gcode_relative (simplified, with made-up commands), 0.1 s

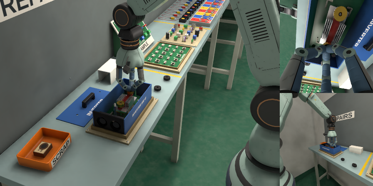R 405 -70 86, -1 0 -100, 98 -21 -1, 0, tips 0 -8 144, 6 3 144, -6 3 144. Base. Camera 48 700 613, 33 -77 -54, -92 -39 0

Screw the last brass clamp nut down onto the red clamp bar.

G91 G1 X-0.6 Y-0.6 Z-0.1 A0.1 B0.0 C-13.0 S0.0
